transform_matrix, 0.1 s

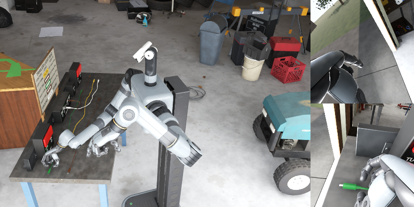R 655 -67 898, 15 44 -89, 81 -57 -15, 11, tips 17 27 107, 26 66 109, 6 44 75, -13 40 67. L 402 455 1426, 0 0 -100, -100 0 0, 71, tips 17 13 122, 29 -105 124, 6 -44 75, -13 -40 67. Base. Camera 515 1303 2251, -29 -77 -57, -94 34 3
right matrix: 0.572 0.806 0.148 0.655 0.694 -0.573 0.437 -0.067 0.437 -0.147 -0.887 0.898; gripper: 0.011; thumb: 0.017 0.027 0.107; index: 0.026 0.066 0.109; middle: 0.006 0.044 0.075; ring: -0.013 0.040 0.067
left matrix: -0.001 -1.000 -0.001 0.402 -1.000 0.001 0.000 0.455 0.001 0.001 -1.000 1.426; gripper: 0.071; thumb: 0.017 0.013 0.122; index: 0.029 -0.105 0.124; middle: 0.006 -0.044 0.075; ring: -0.013 -0.040 0.067
base: 0.000 0.000 0.000

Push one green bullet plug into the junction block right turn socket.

right matrix: 0.572 0.807 0.148 0.663 0.694 -0.573 0.436 -0.058 0.437 -0.146 -0.888 0.891; index: 0.025 0.066 0.109; middle: 0.006 0.044 0.074
left matrix: -0.001 -1.000 -0.001 0.402 -1.000 0.001 -0.001 0.455 0.001 0.001 -1.000 1.426; index: 0.029 -0.105 0.123
